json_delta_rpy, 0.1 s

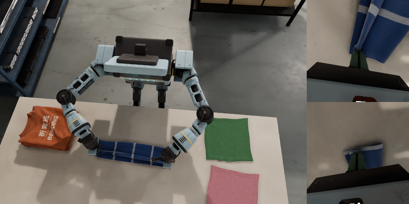R 561 -268 847, -2 1 -100, -100 0 2, 3. L 595 196 843, -1 -1 -100, -100 0 1, 4. Base. Camera 963 189 2418, -45 -7 -89, -11 99 -3

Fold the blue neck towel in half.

{"right": {"position": {"x": 0.2, "y": 1.1, "z": 1.5}, "rotation": {"roll": 0.3, "pitch": -0.1, "yaw": 0.1}, "grip": 0.00}, "left": {"grip": 0.00}}
